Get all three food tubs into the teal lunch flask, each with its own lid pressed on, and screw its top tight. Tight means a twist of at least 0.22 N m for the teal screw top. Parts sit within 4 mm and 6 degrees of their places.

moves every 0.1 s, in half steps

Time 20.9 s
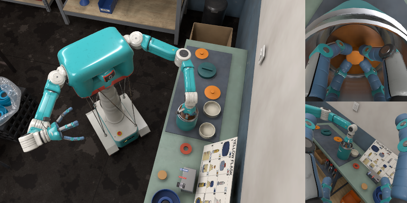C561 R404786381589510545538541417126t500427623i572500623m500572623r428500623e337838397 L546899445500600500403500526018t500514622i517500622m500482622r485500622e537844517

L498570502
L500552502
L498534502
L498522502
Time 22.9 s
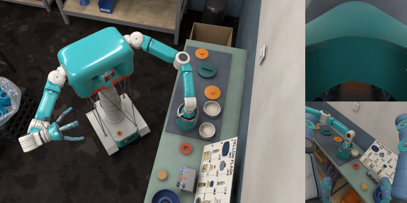C561 R404786381589509545538541417126t500427623i572500623m500572623r428500623e337838397 L546913445500600500403500526023t500517622i520500622m500480622r482500622e536851516

Li503500501r496500500
Lt500505500m500495500
Lt500506500r495500500
Lm500494501
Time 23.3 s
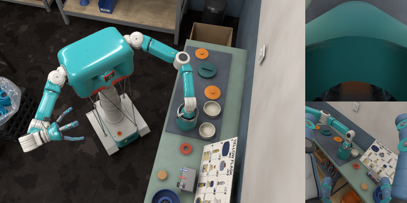C561 R404786381589509545538541417126t500427623i572500623m500572623r428500623e337838397 L546913445500600500403500526022t500516621i520500622m500481622r483500621e536851516

Lt500507501r494500501
Lt500508501i503500500m500493501r493500501
Lt500509502i502500501m500494501r492500502
Lt500504501i501500500m500499500r496500501
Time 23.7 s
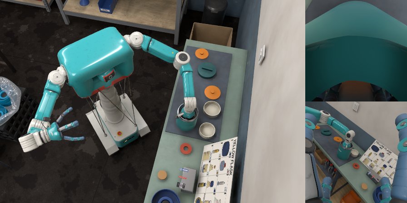C561 R404786381589509545538541417126t500427623i572500623m500572623r428500623e337838397 L546913445500600500403500526023t500516622i520500623m500480622r483500621e536851516

Lt500503501r497500501
Lr498500501
Lt500502501
hold
